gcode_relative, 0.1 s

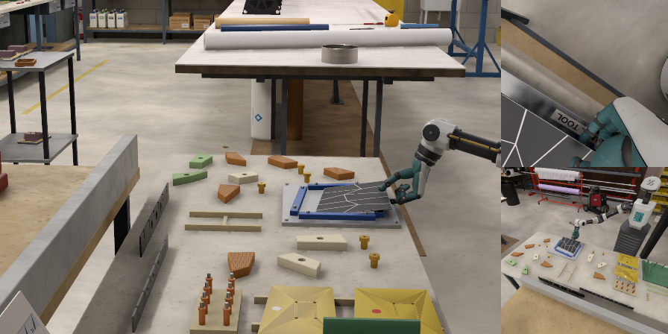R 557 -573 821, 89 17 -42, -42 -8 -91, 9, tips 15 30 124, 15 65 126, 7 43 72, -10 40 62, -22 39 56. Base. Camera 280 1532 1473, 29 -92 -27, -95 -30 1

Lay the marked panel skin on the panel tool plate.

G91 G1 X-0.7 Y-5.1 Z6.2 A-0.4 B2.0 C-0.1 S9.0
